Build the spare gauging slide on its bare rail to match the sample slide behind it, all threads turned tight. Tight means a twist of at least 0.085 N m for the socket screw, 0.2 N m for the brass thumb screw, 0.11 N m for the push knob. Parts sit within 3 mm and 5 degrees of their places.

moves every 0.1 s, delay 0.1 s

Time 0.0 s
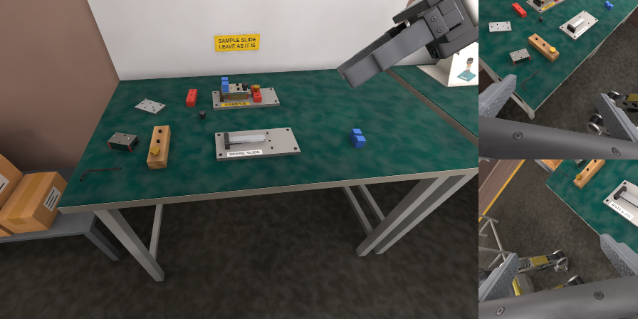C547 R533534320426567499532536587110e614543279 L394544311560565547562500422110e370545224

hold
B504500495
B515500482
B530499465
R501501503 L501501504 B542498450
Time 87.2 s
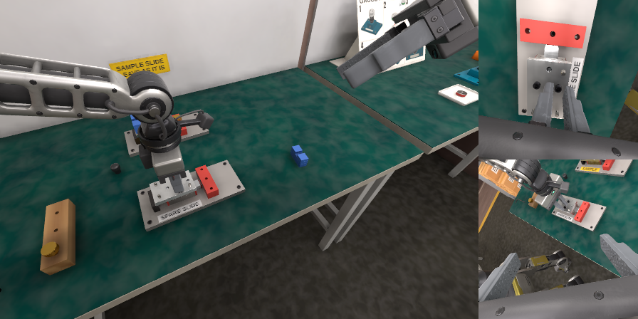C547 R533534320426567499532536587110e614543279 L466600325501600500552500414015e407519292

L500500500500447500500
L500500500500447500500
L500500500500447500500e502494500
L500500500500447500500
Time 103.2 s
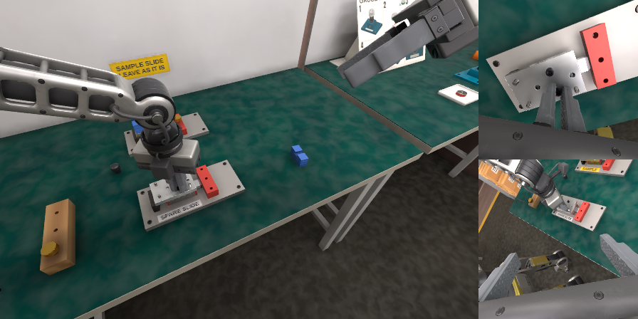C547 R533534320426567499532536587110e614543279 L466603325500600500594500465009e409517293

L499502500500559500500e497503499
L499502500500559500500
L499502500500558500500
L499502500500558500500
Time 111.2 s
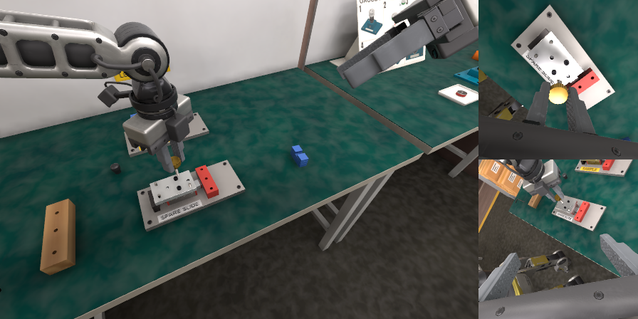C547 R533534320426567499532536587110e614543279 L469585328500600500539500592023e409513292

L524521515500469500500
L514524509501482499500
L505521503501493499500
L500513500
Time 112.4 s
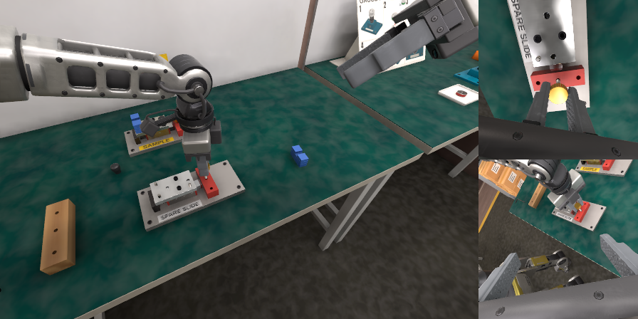C547 R533534320426567499532536587110e614543279 L480599336500600500492500600023e422521298

L500511500
L500512500
L500511499
L500506499
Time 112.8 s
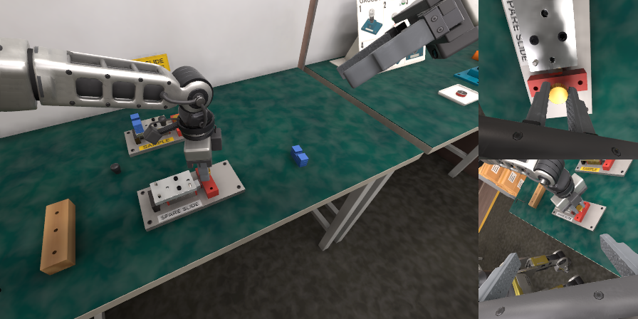C547 R533534320426567499532536587110e614543279 L480604336500600500492500600023e423524299

hold
hold
L500501501500524500500
L500501501500548500500
L500501501500555500500
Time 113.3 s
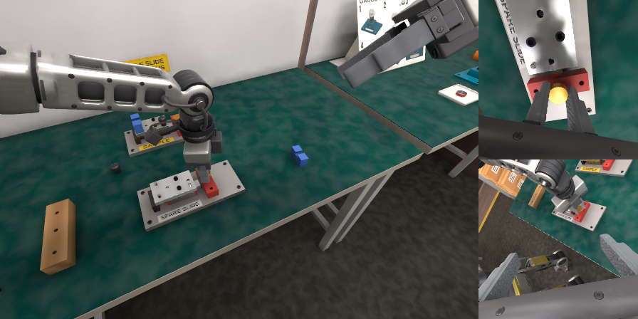C547 R533534320426567500532536587110e614543279 L480605336500600500508500600023e423524299

L500501501500556500500
L500501501500556500500e502501501
L500501501500556501500
L500501501500556501500
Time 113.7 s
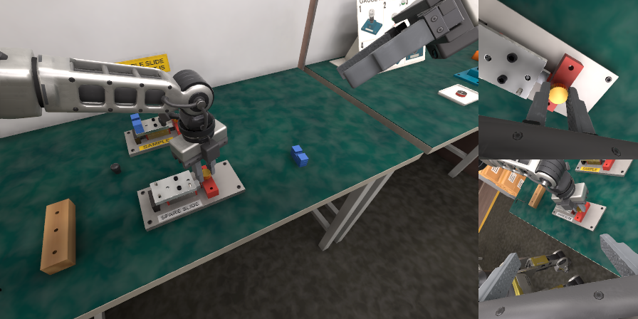C547 R533534320426567499532536587110e614543279 L480605336500600500580500560023e423526299

L500501501500556500500
L500501501500556500500
L500501501500556500500
L500501501500556500500
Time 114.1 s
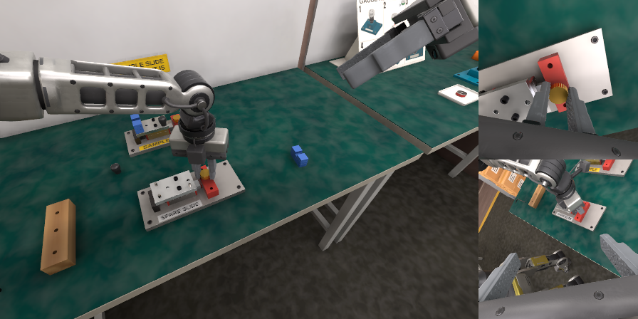C547 R533535320426567499532536587110e614543279 L480605336500600500595500468023e422527299

L500501501500556500500
L500501500500557500500
L500501500500557500500e500500500
L500501500500556500500
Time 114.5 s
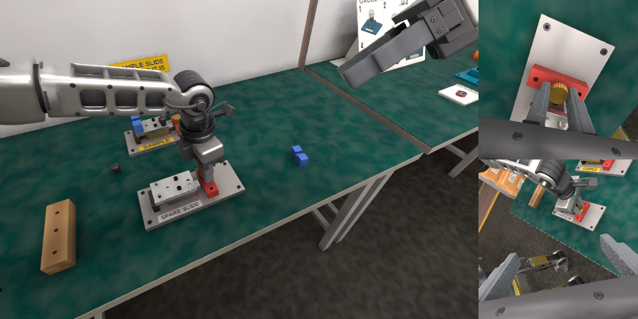C547 R533535320426567499532536587110e614543279 L480605336500600500547500412023e422529299

L500500500500556501500
L500500500500556500500
L500500500500556500500
L500500500500556500500
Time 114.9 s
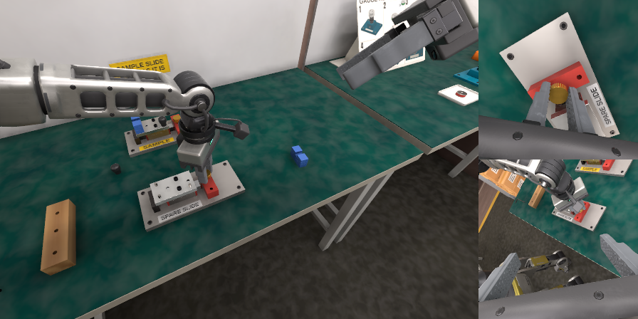C547 R533535320426567499532536587110e614543279 L480605336500600500453500411023e421529299

L500500500500556500500
L500500500500556500500
L500500500500556500500e501500501
L500500500500556500500
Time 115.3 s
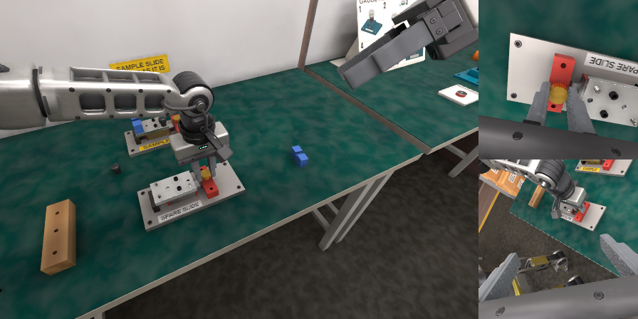C547 R533535320426567499532536587110e614543279 L480605336500600500405500467023e421530298

L500500500500556500500
L500500500500556500500
L500500500500552500500
L500500500500532500500
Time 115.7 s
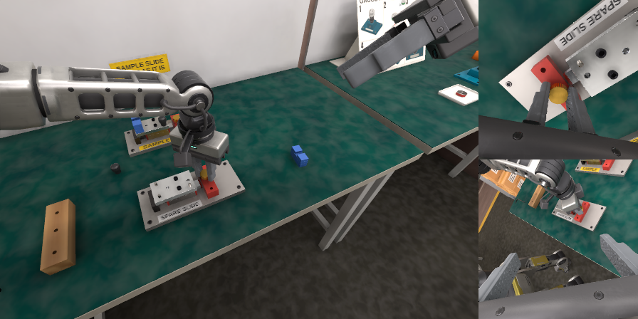C547 R533534320426567499532536587110e614543279 L480605336501600500419500559023e421531298

L500500500500511500500
hold
hold
L500500500500500500510
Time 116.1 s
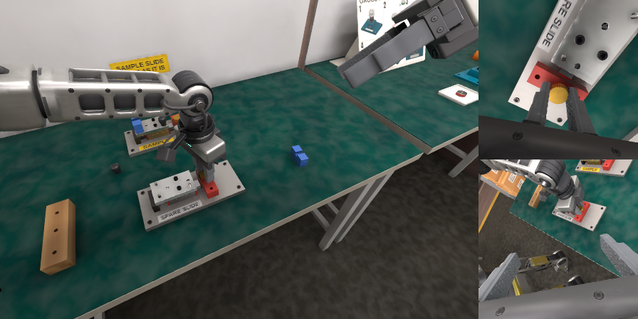C547 R533534320426567499532536587110e614543279 L480605336501600500432500573023e421531298

L500500500500500500508
hold
hold
L500500500500496500500
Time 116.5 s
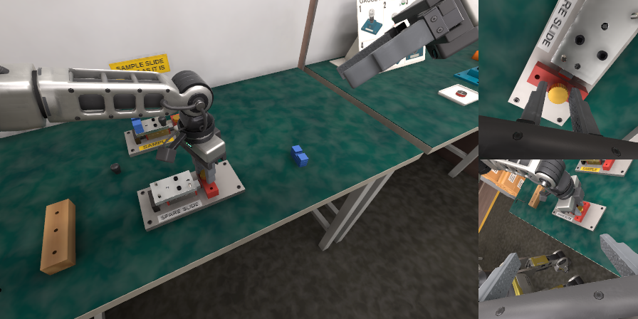C547 R533534320426567499532536587110e614543279 L480605336501600500432500573031e421531298

L500500500500477500500
L500500500500456500500e502495502
L500500500500446500500
L500500500500445500500
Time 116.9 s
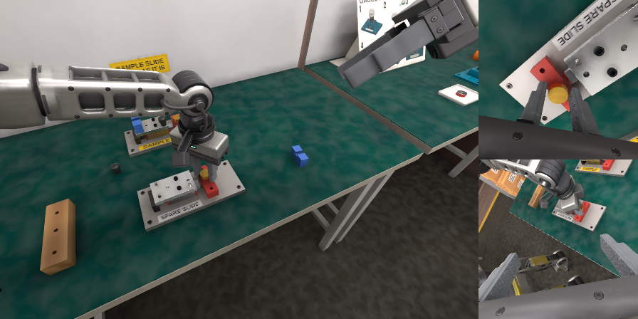C547 R533534320426567499532536587110e614543279 L480605336500600500403500525031e421529298

L500500500500445500500
L500500500500444500500
L500500501500444500500
L500500501500445500500
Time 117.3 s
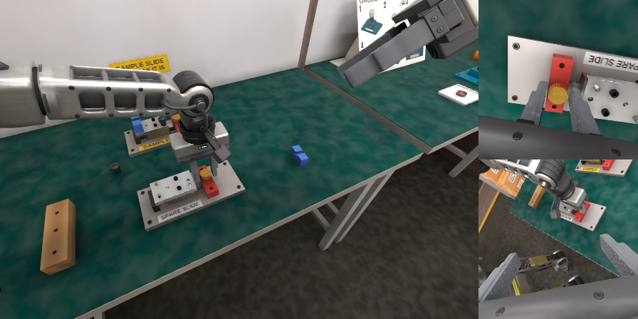C547 R533534320426567499532536587110e614543279 L480605336500600500412500452031e421529298

L500500500500445500500
L500501500500444500500
L500500500500444500500e503496501
L500500500500445500500
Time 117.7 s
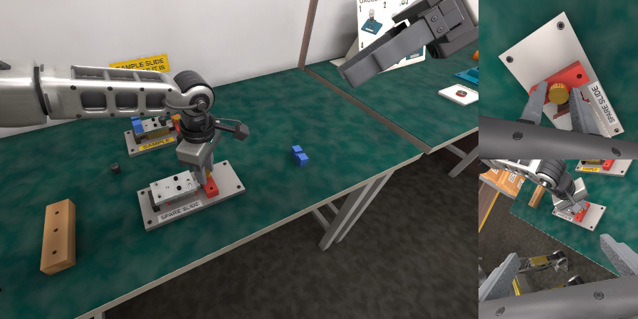C547 R533535320426567499532536587110e614543279 L480605336500600500489500401031e422529299

L500500500501445500500
L500501500500445500500
L500500500500445500500
L500500500500444500500
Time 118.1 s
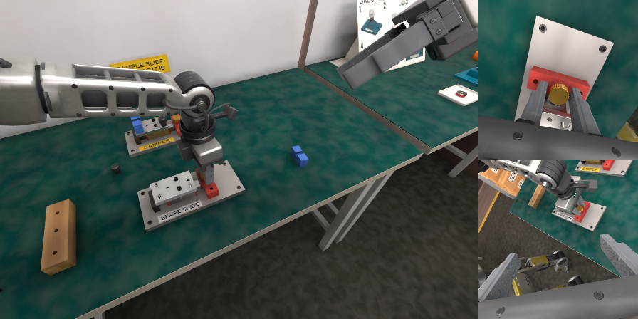C547 R533535320426567499532536587110e614543279 L480605336500600500559500419031e422529299

L500500500501444500500e501495500
L500500500501445500500
L500500500500445500500
L500500500500445499500
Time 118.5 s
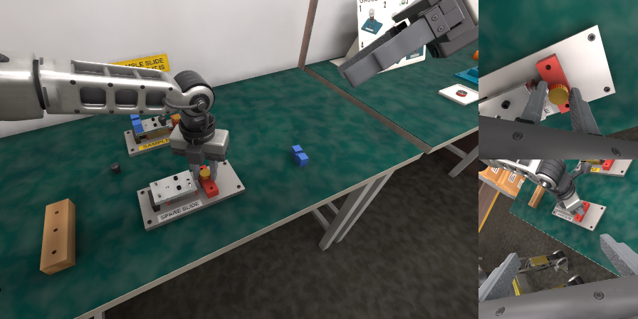C547 R533534320426567500532536587110e614542279 L480605336500600500600500502031e422527299

L500500500500445500500
L500500500500444500500
L500500500500444500500e502493500
L500500500500445500500
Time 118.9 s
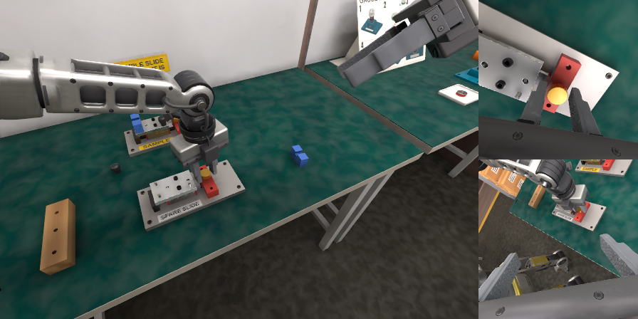C547 R533534320426567499532536587110e614542279 L480605336500600500572500570031e423526299

L501500500500445500500
L500501500500448500469
L499500500500468500500
hold
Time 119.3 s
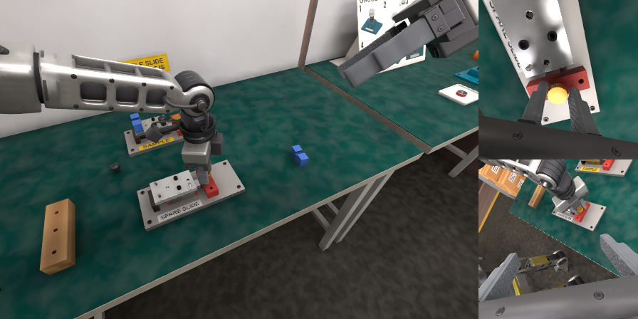C547 R533534320426567499532536587110e614543279 L480605336500600500502500600023e424524299

L500499501500498500500
L500499501500504500500
L500500501500524500500
L500500501500545500500
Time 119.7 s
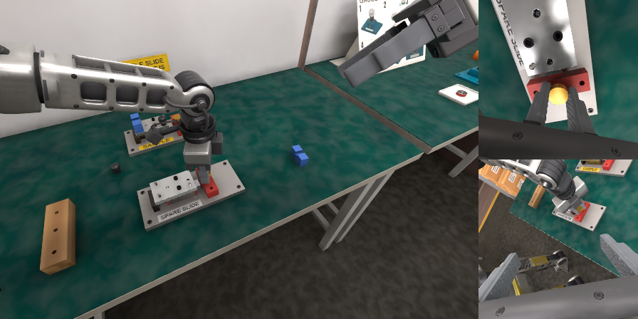C547 R533534320426567499532536587110e614542279 L480605336500600500506500600023e424524299

L500500501500554500500
L500500501500556500500
L500500501500557500500
L500500501500557500500
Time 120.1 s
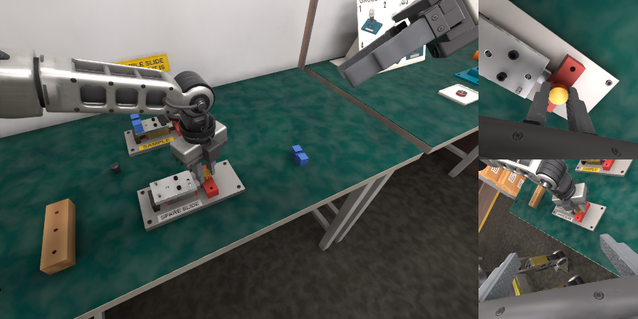C547 R533534320426567500532536587110e614542279 L480605336500600500583500556023e423526299

L500500501500557500500
L500500501500556500500
L500500501500556500500e500500500
L500500501500557500500
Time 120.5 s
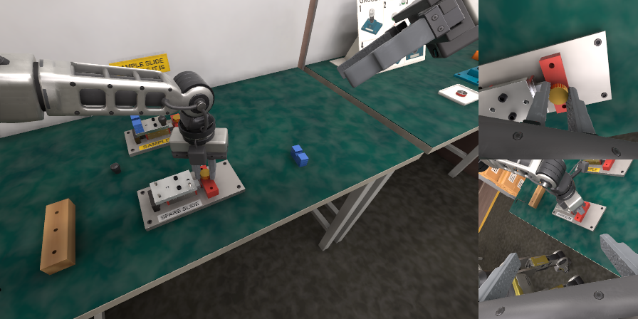C547 R533534320426567499532536587110e614543279 L480605336500600500599500485023e422527299

L500500501500557500500
L500500501500556500500
L500500501500556500500
L500500501500556500500
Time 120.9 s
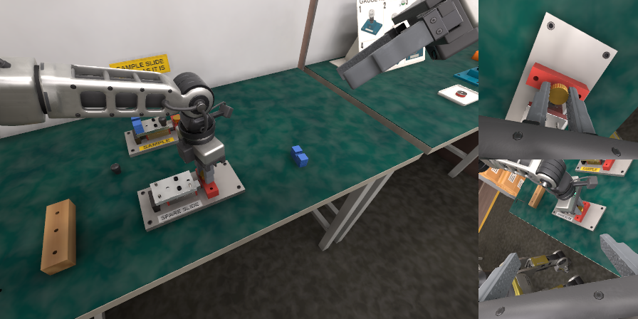C547 R533535320426567499532536587110e614543279 L480606336500600500553500415023e422528299

L500500501500557500500
L500500501500557500500
L500500501500556500500e501499501
L500500501500556500500
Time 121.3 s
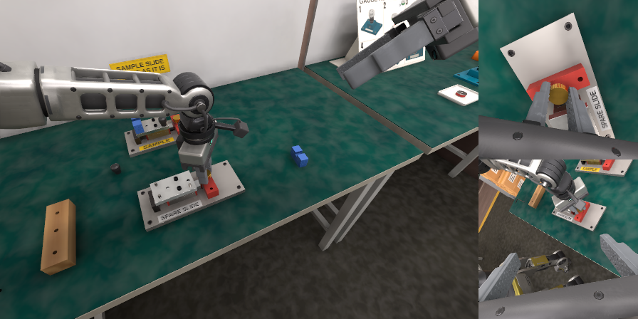C547 R533535320426567499532536587110e614543279 L480606336500600500470500405023e421530299

L500500500500556500500
L500500500500556500500
L500500500500555500500
L500500500500555500500
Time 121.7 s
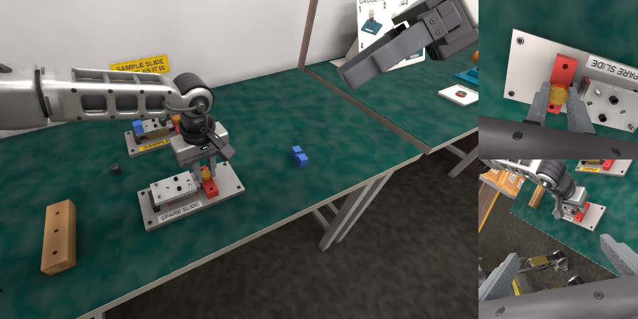C547 R533535320426567499532536587110e614543279 L480606336500600500408500460023e421530299

L500500500500556500500
L500500500500556500500
L500500500500556500500
L500500500500552500500e500498500
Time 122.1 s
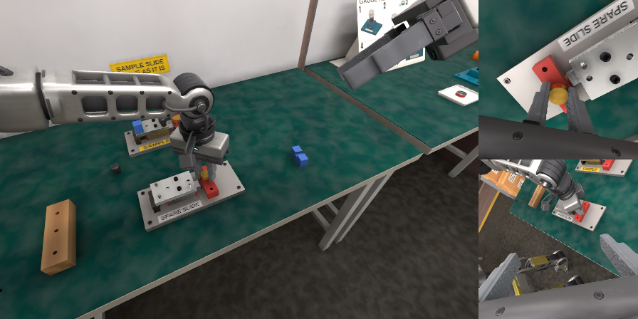C547 R533535320426567499532536587110e614543279 L480606336500600500415500553023e421532298

L500500500500532500500
hold
hold
hold
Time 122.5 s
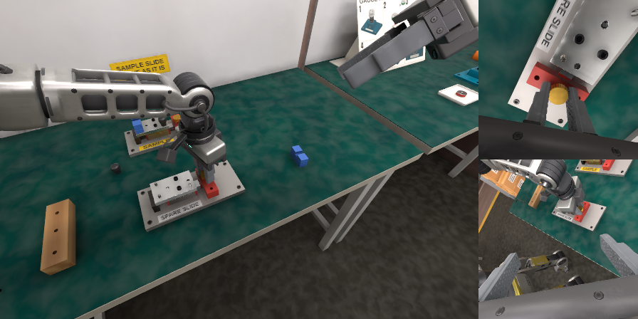C547 R533535320426567499532536587110e614543279 L480606336500600500433500574023e421531299

L500500500500500500510
L500500500500500500508
hold
hold
L500500500500487500500
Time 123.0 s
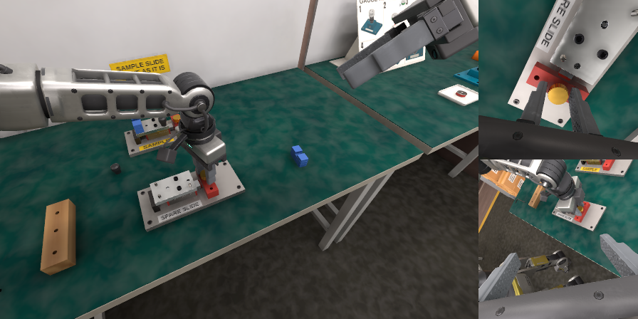C547 R533535320426567499532536587110e614543279 L480606336500600500433500574031e421531299

L500500500500465500500
L500500500500450500500
L500500500500445500500
L500500500500444500500
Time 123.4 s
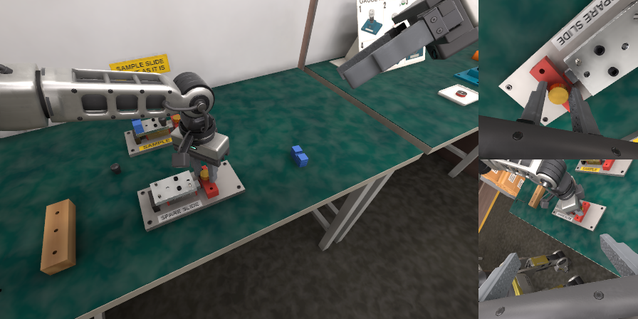C547 R533535320426567499532536587110e614543279 L480606336500600500404500527031e421531299

L500500500500444500500e501496501
L500500500500444500500
L500499500501444500500
L500499500501445500500
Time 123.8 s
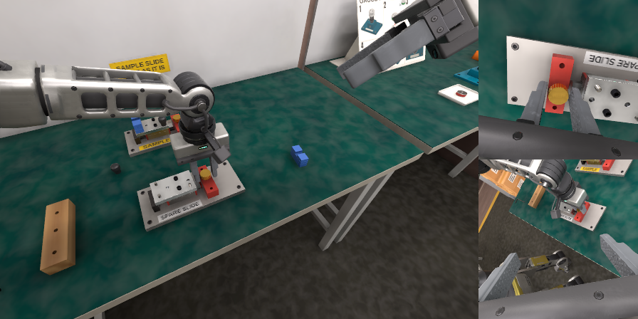C547 R533534320426567499532536587110e614543279 L480605336500600500417500444031e422529299

L500500500500445500500
L500500500500444500500
L500500500500444500500
L500500500500445500500e501497500
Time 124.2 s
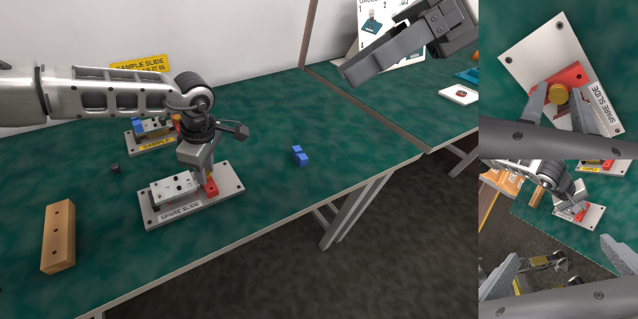C547 R533534320426567499532536587110e614543279 L480605336500600500477500403031e422529299

L500500500500445500500
L500500501501444500500
L500500500501444500500
L500500500500445500500
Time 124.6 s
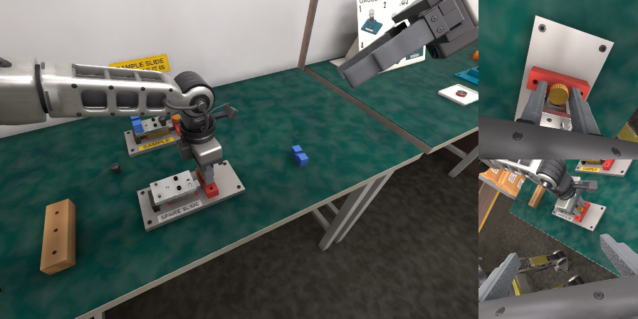C547 R533534320426567499532536587110e614543279 L480605336499600500567501426031e422528299

L500500500500445499500e501494500
L500500500500444500500
L500499500500444500500
L500500500500444500500
